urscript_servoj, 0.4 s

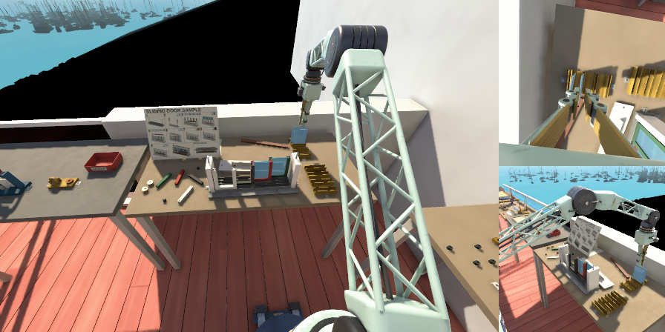R joints 10 61 51 0 69 79, 1052 -183 179, -2 0 -100, -100 -1 2, 13. Torso joints 149. Base. Camera 63 204 782, 72 -5 -69, -7 -100 0
servoj([0.1770, 1.0664, 0.8865, 0.0003, 1.2057, 1.3873])
rq_move(236)
set_torso([0.149])
set_base([0.000, 0.000, 0.0000])

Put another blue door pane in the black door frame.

servoj([0.1767, 1.0694, 0.9134, -0.0046, 1.1554, 1.3897])
rq_move(237)
set_base([0.000, 0.000, 0.0001])
